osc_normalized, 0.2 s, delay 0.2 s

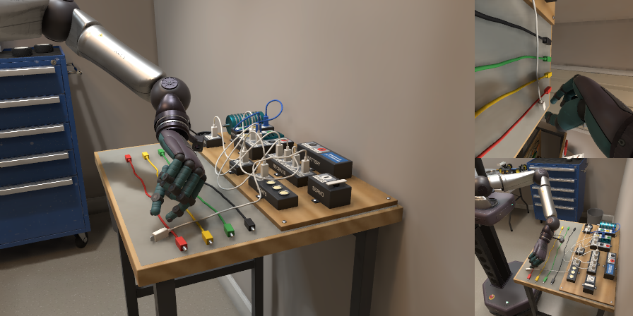R 407 -186 860, -64 -36 -68, 49 -87 0, 9, tips 15 30 124, 15 64 125, 6 44 74, -10 40 66, -22 39 59. Base. Camera 265 -842 1190, 36 87 -34, 92 -39 -2

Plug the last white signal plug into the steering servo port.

[-0.009, -0.041, -0.071, 0.000, 0.000, -0.100, 0.97, 0.000, 0.008, -0.006, 0.000, -0.009, -0.006, 0.001, 0.000, -0.003, 0.007, 0.000, -0.001, 0.005, 0.000, 0.000, 0.000, 0.000, 0.000]
